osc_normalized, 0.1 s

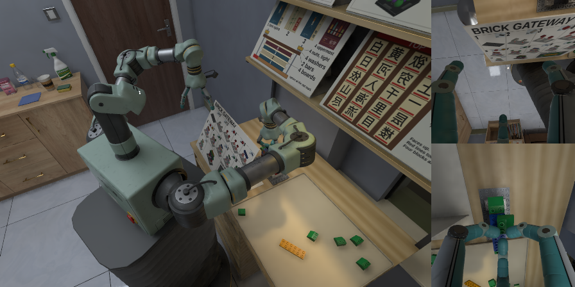R 600 -152 138, 12 -3 -99, 54 -84 9, 13, tips 0 -15 132, 12 7 133, -13 7 133. L 483 182 336, 0 0 -100, 0 -100 0, 142, tips 0 82 147, 71 -41 147, -71 -41 147. Base. Camera -127 -508 944, 51 51 -70, 65 -76 -8

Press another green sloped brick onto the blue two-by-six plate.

[0.000, 0.000, 0.000, 0.000, 0.000, 0.000, 0.80, 0.000, 0.000, 0.000, 0.000, 0.000, 0.000, 0.000, 0.000, 0.000, 0.000, 0.000, 0.000, 0.000, 0.000, 0.000, -1.00, 0.000, 0.000, 0.000, 0.000, 0.000, 0.000, 0.000, 0.000, 0.000, 0.000, 0.000, 0.000]
